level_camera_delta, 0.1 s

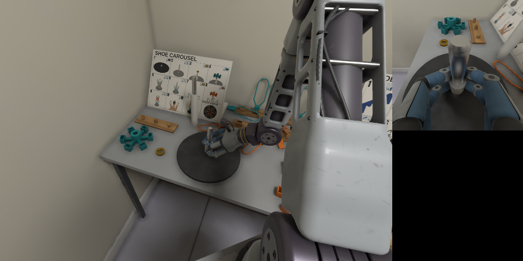R 48 561 503, -75 60 30, 34 -4 94, 0, tips 19 -7 143, 18 5 141, -18 21 146, -18 -22 145. Base. Head -19 44. Camera 593, 0 69 72, 100 0 0

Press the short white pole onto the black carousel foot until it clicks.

R500500500500500500500t500501499i500500499m500500499r500501500 B500500500
